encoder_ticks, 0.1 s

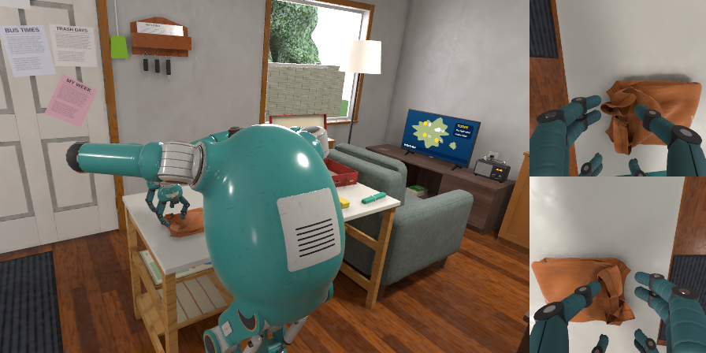R joints 111 5 -84 81 83 -88 10, 366 158 78, 6 -12 -99, 0 99 -12, 47, tips 0 -33 145, 12 31 146, -12 31 147. L joints 90 63 -73 104 -91 76 -29, 480 160 77, -6 -12 -99, 0 -99 12, 46, tips 0 32 145, 12 -31 146, -12 -31 147. Torso joints 407. Base. Camera -748 536 684, 77 -54 -34, -56 -83 6
3315,2102,1093,2968,2992,1047,2159,47,0,-33,145,12,31,146,-12,31,147,3076,2761,1218,3233,1014,2911,1714,46,0,32,145,12,-31,146,-12,-31,147,407,0,0,2048

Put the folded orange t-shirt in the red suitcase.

3319,2127,1110,3005,2991,1051,2171,47,0,-32,145,12,31,146,-12,31,147,3100,2752,1218,3234,1021,2946,1731,46,0,32,145,12,-31,146,-12,-32,147,407,0,0,2048
